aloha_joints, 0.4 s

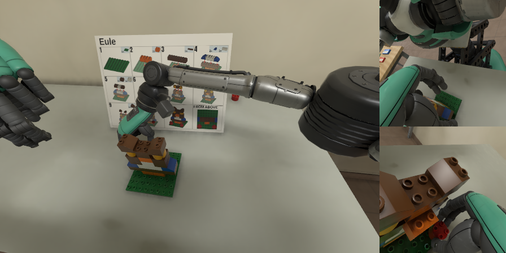R joints 107 -2 -93 72 122 -66 -51, 426 197 37, -10 -5 -99, -48 88 0, 25, tips 15 26 124, 24 66 126, 6 66 125, -10 43 56, -22 42 51. L joints 124 84 -78 114 144 -113 -80, 340 299 222, 0 -1 -100, 64 77 0, 54, tips 15 -12 124, 24 -81 125, 6 -81 125, -10 -40 66, -21 -39 60. Torso joints 116. Base. Head 8 30. Camera 222 13 381, 66 12 -74, 13 -99 -4
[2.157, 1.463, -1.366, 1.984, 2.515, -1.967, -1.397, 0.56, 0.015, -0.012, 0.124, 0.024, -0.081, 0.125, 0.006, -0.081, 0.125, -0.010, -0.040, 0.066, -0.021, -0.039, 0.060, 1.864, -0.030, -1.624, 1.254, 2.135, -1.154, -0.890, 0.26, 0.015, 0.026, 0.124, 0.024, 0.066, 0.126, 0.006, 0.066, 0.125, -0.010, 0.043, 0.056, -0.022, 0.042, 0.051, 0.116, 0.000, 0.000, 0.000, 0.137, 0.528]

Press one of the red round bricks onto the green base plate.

[2.157, 1.463, -1.366, 1.984, 2.515, -1.967, -1.397, 0.56, 0.015, -0.012, 0.124, 0.024, -0.081, 0.125, 0.006, -0.081, 0.125, -0.010, -0.040, 0.066, -0.021, -0.039, 0.060, 1.850, -0.021, -1.626, 1.261, 2.126, -1.142, -0.900, 0.10, 0.015, 0.035, 0.122, 0.023, 0.061, 0.124, 0.007, 0.062, 0.124, -0.010, 0.043, 0.056, -0.021, 0.041, 0.052, 0.116, 0.000, 0.000, 0.000, 0.136, 0.528]
